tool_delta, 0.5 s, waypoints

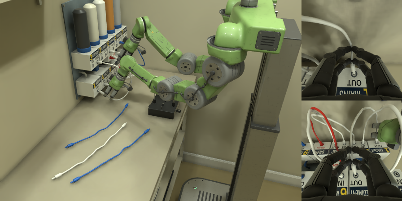R -156 652 1454, -48 87 15, -31 -1 -95, 0, tips 19 -8 148, 18 8 148, -18 8 148, -18 -7 147. L -228 819 1339, -47 87 15, -30 0 -95, 0, tips 19 7 147, 18 -7 148, -18 -7 148, -18 9 148. Base. Camera 1691, 0 54 84, 100 -1 0

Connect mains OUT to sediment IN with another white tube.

R500500499t500541467i500446449m500447450r500552451 L485507484500500500500t500460468i500554447m500553448r500446448 B500500500
